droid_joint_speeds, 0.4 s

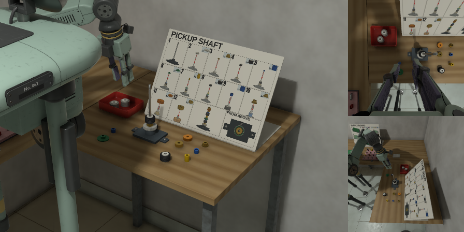R joints -82 105 54 130 65 98 -56, 563 58 203, 23 -1 -97, 0 -100 1, 32. Torso joints 572. Base. Camera -683 -969 953, 73 49 -48, 56 -83 1

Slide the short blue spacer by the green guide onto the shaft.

[-0.10, -0.26, 0.59, 0.16, 0.30, -0.07, 0.12, 0.74, 0.000, 0.000, 0.000, 0.000]
